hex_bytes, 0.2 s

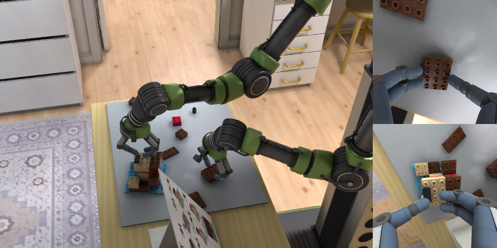R -140 1080 1013, 9 100 0, 99 -9 -5, 15, tips 0 -17 129, 12 15 131, -12 15 131. L 89 1173 1025, 0 100 0, -59 0 81, 40, tips 0 30 130, 12 -28 131, -12 -28 131. Base. Camera 1200, 0 68 73, 100 0 0

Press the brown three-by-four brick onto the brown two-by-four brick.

800800800800800800E22800800800800800800800800800803804804800800800AD3800800800800800800800800800800800800
